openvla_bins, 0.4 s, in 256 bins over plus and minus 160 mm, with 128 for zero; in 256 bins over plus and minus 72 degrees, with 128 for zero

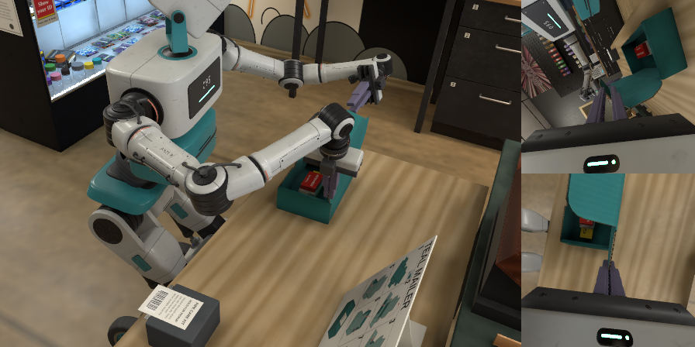R 173 46 1265, 6 60 80, 91 29 -29, 2. L 270 -197 1479, -49 60 -63, 28 80 53, 14. Base. Camera 939, 4 -80 -60

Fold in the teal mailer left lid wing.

128 128 128 128 128 128 0 133 117 132 135 154 117 27 128 128 128
